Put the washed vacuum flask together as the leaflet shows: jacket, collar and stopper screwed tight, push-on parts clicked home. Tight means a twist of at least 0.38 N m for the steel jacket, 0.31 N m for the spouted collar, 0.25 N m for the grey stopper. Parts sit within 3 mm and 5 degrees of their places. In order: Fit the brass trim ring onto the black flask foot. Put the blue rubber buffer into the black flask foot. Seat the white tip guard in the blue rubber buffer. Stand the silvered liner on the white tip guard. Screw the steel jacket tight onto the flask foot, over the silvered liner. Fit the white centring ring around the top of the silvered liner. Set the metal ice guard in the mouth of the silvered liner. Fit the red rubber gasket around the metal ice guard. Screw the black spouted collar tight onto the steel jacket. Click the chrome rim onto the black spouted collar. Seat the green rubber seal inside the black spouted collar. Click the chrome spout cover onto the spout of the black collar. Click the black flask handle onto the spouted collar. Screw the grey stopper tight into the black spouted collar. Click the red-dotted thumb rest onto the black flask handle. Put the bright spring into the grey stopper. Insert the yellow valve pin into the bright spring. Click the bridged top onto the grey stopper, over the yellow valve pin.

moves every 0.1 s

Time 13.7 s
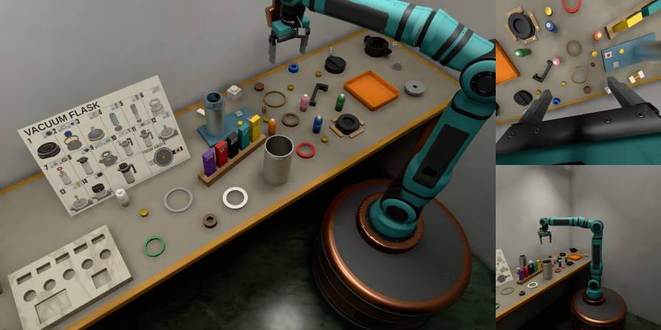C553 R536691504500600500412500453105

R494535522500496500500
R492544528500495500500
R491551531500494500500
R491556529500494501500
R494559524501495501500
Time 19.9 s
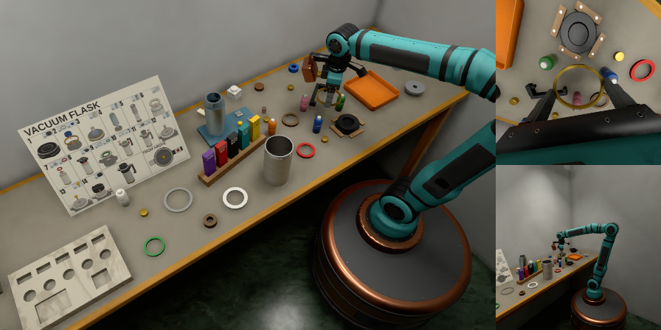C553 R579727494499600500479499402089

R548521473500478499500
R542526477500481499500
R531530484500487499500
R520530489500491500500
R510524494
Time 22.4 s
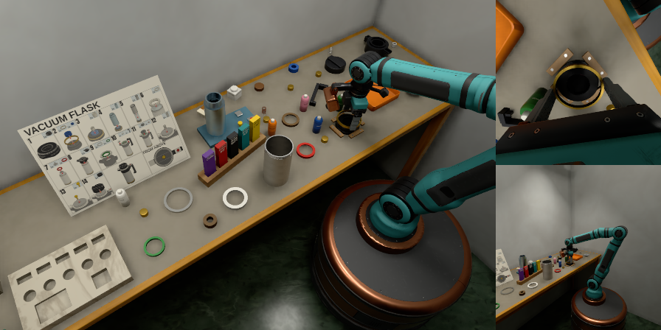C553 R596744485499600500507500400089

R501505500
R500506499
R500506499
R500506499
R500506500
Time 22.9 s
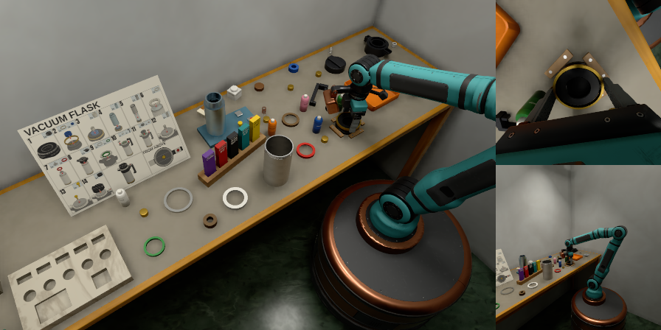C553 R597747485500600500507500400089

R500506500
R500506499
R501505499
hold
R500500500500500500513
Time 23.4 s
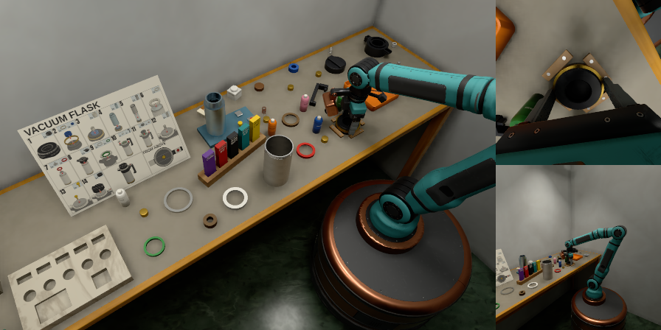C553 R597750485500600499507499400089

hold
hold
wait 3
R501496499
R501490499
R501478499
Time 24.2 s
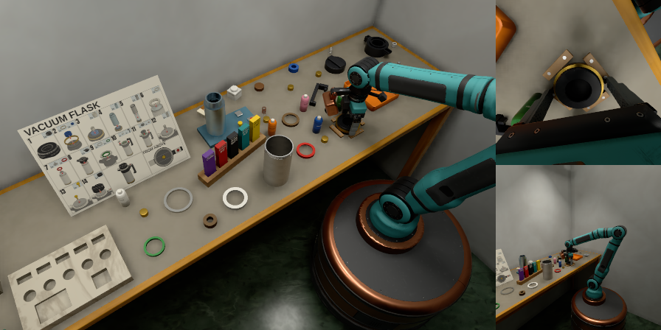C553 R597749485500600499507499400102

R500467500
R497456505501502501500
R493451512501504503500
R485457524501509506500
R479469535501514509500
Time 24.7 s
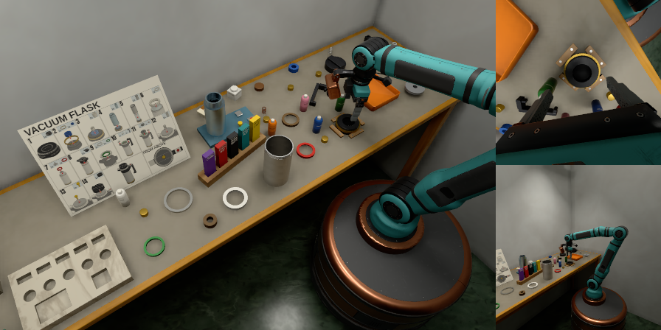C553 R594731489496600501502501400102

R472486547502518512500
R468498555503521514460
R466505559504522515460
R465507560504522515467
R466508560505522515500
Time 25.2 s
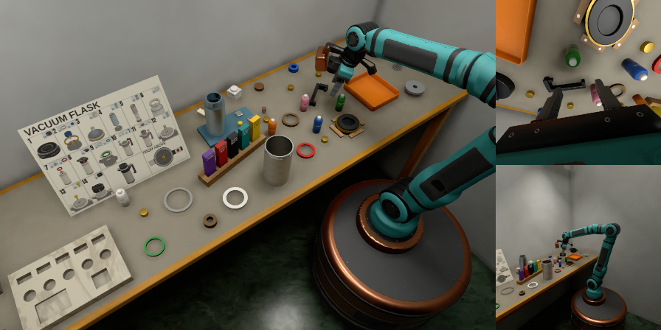C553 R581729512478597508472501404059

R466508560506522515500
R467507560508522514500
R467507561509522513500
R467506562510522513500
R468507562511522512500
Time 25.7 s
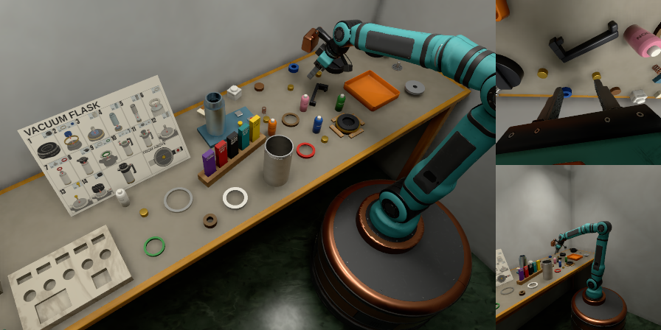C553 R566733540464589528441501419059

R469506561511522512500
R470506558511521511500
R474507550510518510500
R480509539508514508500
R488508524506509506500
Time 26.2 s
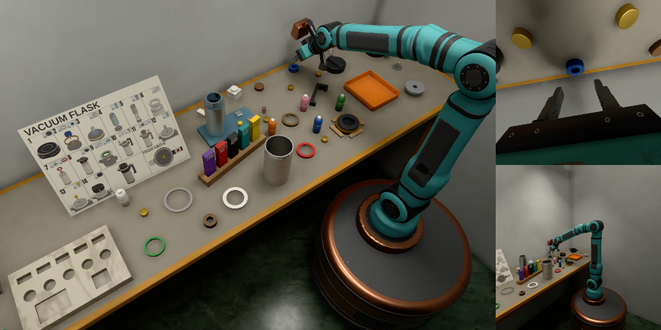C553 R554736564463578550420501440059

R493507513504505503500
hold
hold
hold
hold
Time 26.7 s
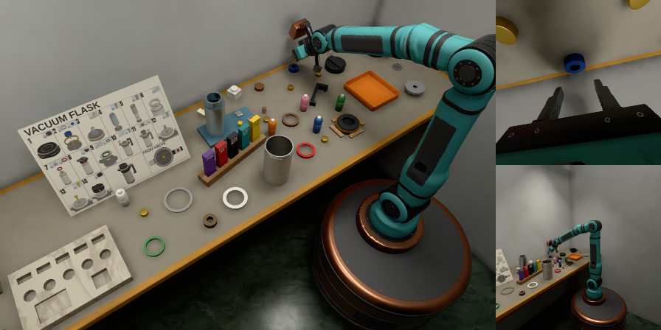C553 R552738567463575554417500444059

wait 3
R501504499
R501510499
R500519499
R500523499500501501500
R500522499
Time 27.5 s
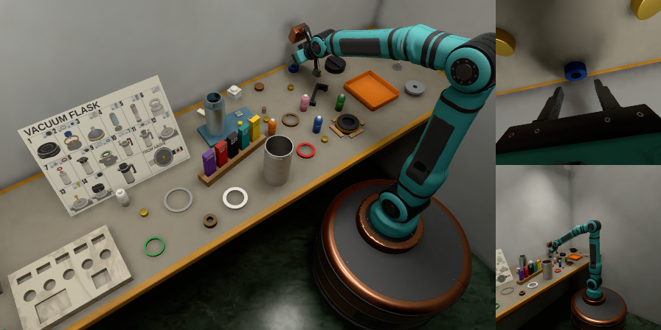C553 R552744567463575554417500444059

R501517499
R501510499
hold
hold
R500498500500500500460
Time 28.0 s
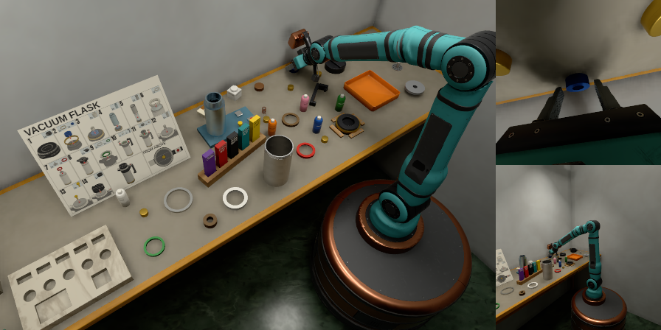C553 R552749567463575555417500445059

R500499500500500500460
R500499500500500500460
R501499499500500500490
R501500499500500500490
R501500499500500500490
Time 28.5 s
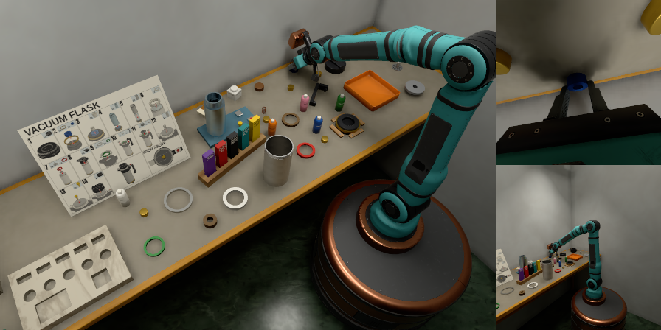C553 R552749567463575555417500445035

R500499499500500500490
R500499499500500499490
hold
hold
hold
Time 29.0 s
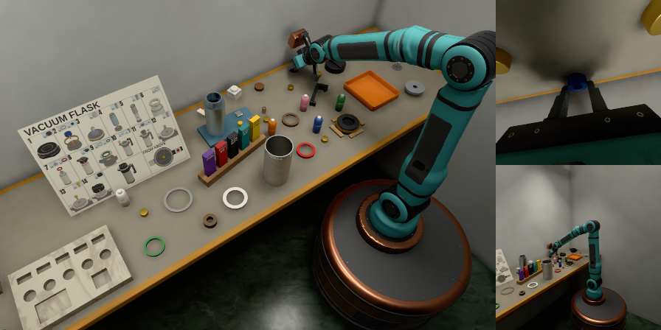C553 R552749567464575555417500445034

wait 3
R501496499
R502492497
R506485491500503501500
R511479482500506501500
R518475469500512500500
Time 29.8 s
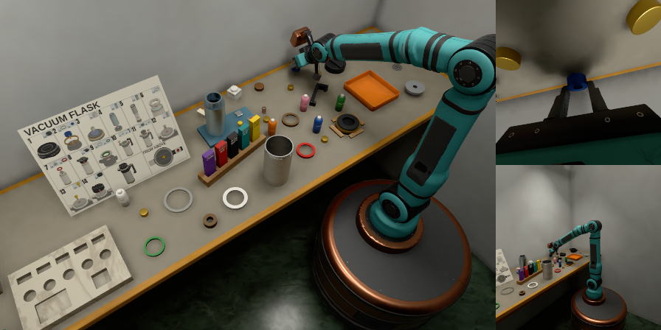C553 R554744563466575556414500448034

R524472458500516500500
R527472452500518499500
R529472449500519500500
R530474448500520499500
R531476447500520500500
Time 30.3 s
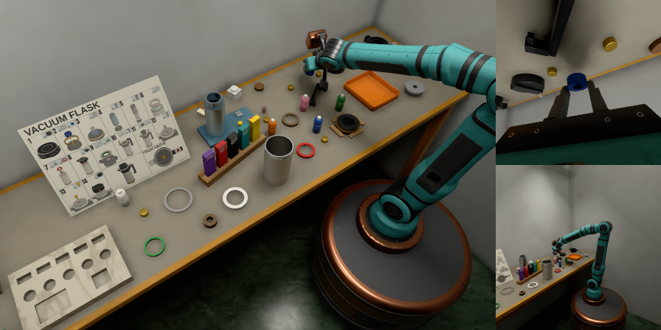C553 R566732542483575564403500474034

R531478446499521500500
R531481445499521500500
R532484443499521499500
R532487442499521499500
R532491441499521499500
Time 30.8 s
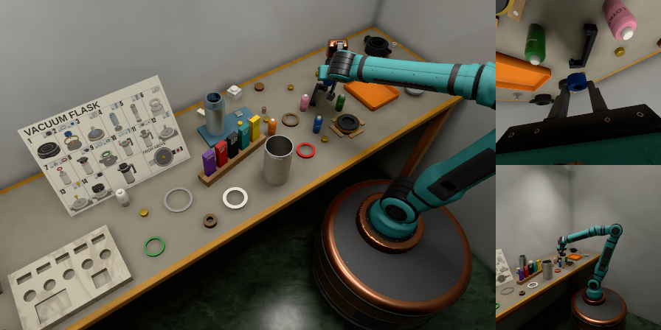C553 R580725517504575566400500506034

R532494441499522499500
R532500441499523499500
R532505442499523500500
R529516448499520500500
R524526456498516499500
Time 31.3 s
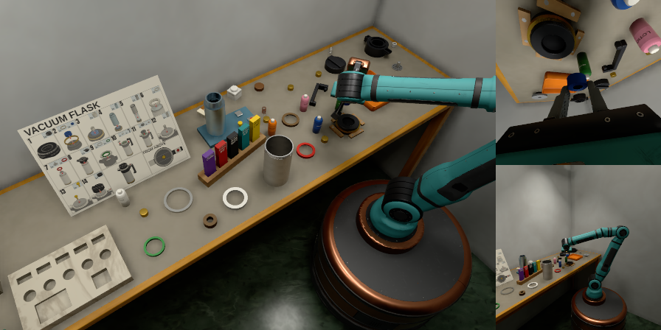C553 R594727493524575562407499538034

R516533469498511499500
R509535480
R504529489
R502519495
R500508498
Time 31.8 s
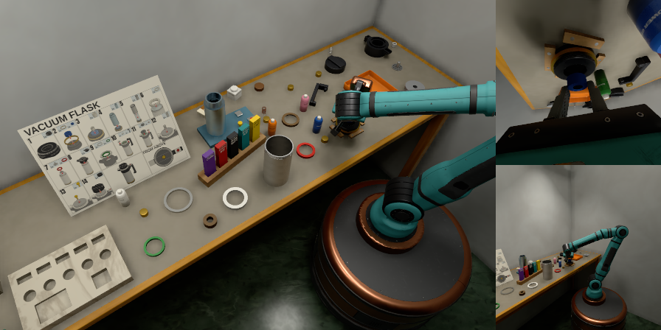C553 R597739486529575559410500544034

R500503499
hold
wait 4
R500500499
R500502499
R500504499
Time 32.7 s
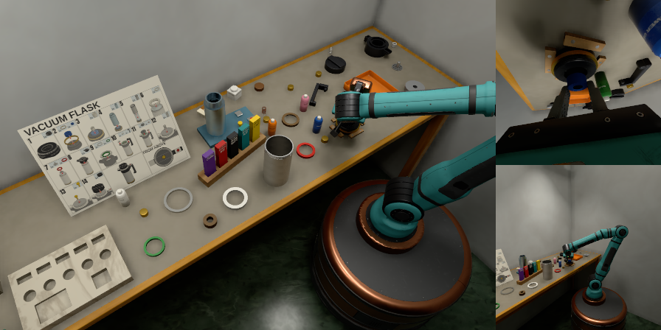C553 R597740486529576559410500544034

R500505499
R500505499
R500506499
R500506500
R500506500
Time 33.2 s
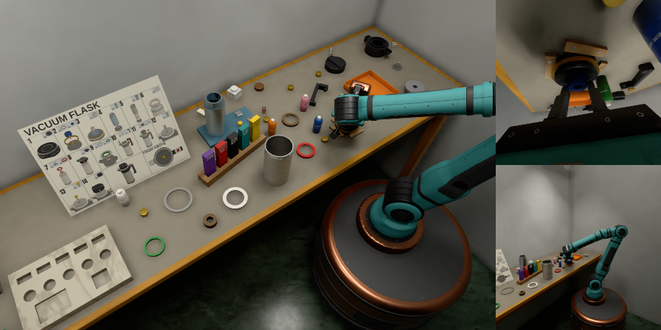C553 R597743486529575559410500544034

R500506499
R500505499
hold
R500501499500500500519
hold
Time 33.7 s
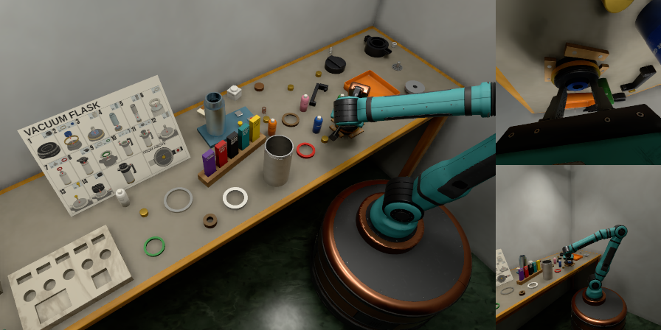C553 R597745486529575559410500544053

hold
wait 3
R500495500
R501490500
R502479503
R505470507500502501500
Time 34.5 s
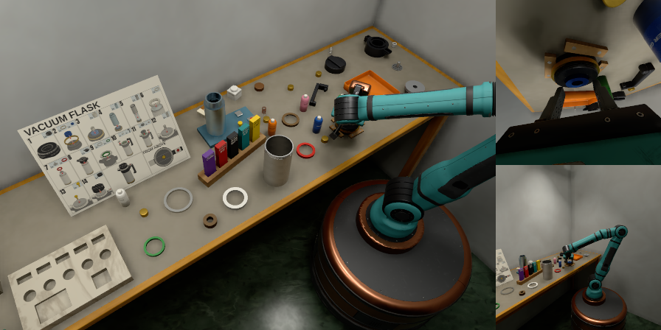C553 R597742486529576559410500544053

R510463514498508503500
R516464521495514505500
R520472527493520507500
R521481530492524508500
R522488531492526508475
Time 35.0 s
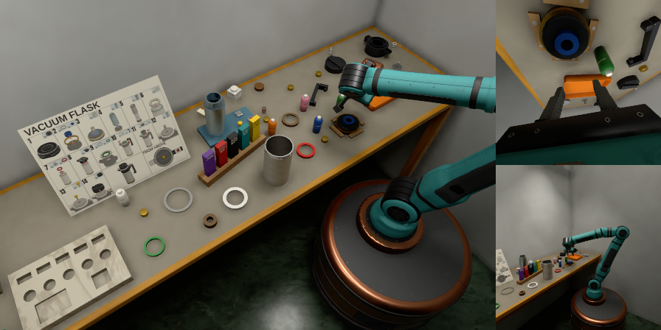C553 R604729496534582546422498562053

R523492532492526508500
R524494534492525508500
R524495536492526509500
R524496538493527510500
R525495540494528511500
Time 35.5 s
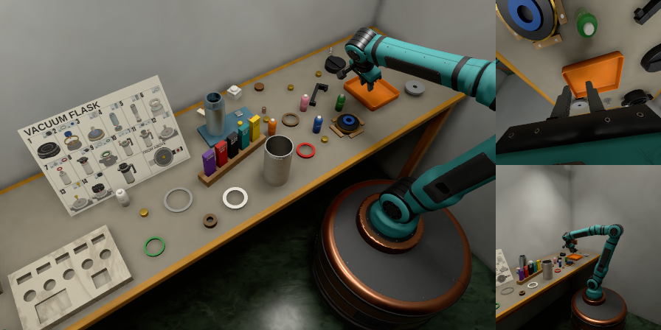C553 R614726511534592520453499588028

R526495543496530513500
R527495545498531514500
R528496549499533515500
R529496551499534516500
R530498554500535517500
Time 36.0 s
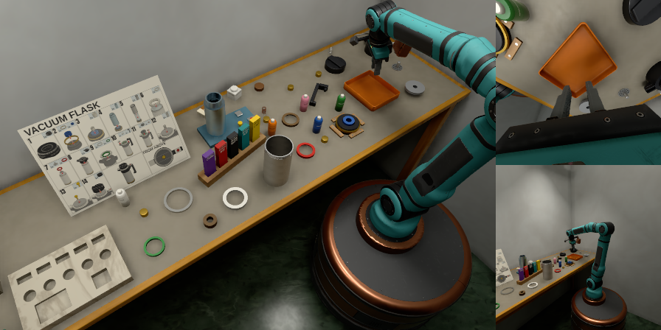C553 R626724532517598502500498600028

R530500555502535516500
R530502556505536516500
R530505557508536515500
R530507557509536514500
R530508558510535514500
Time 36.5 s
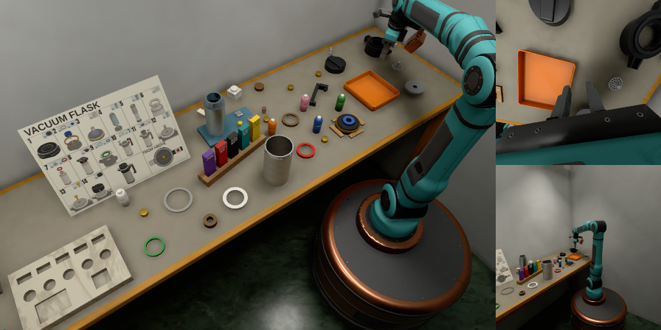C553 R639726557494600506553498585028

R531510558511535513500
R532510559513535512500
R532509559515535509500
R533509559516535507500
R533508559517535506500
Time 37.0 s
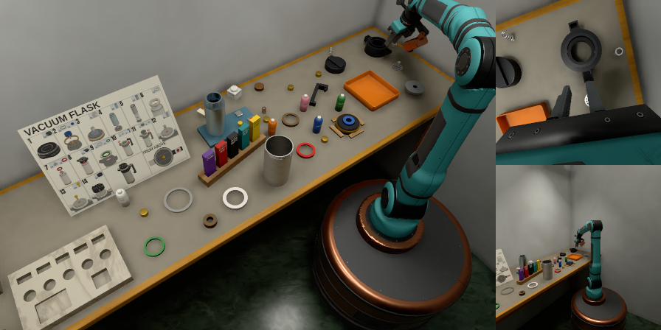C553 R653730584486594530589498545028

R533508557517534505500
R529508550515530504500
R524509541513525503500
R515509527509517502500
R508508514506509501500
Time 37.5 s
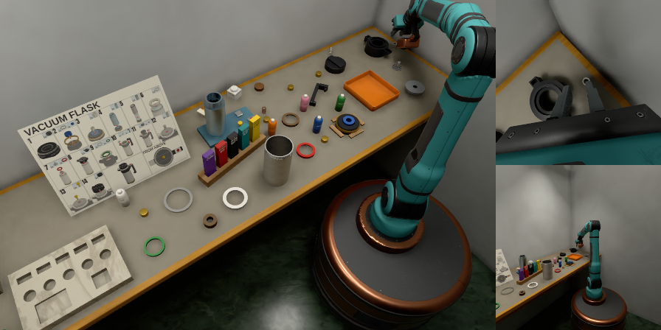C553 R666735605498585552600500504028

R502505505503504500500
hold
hold
hold
hold
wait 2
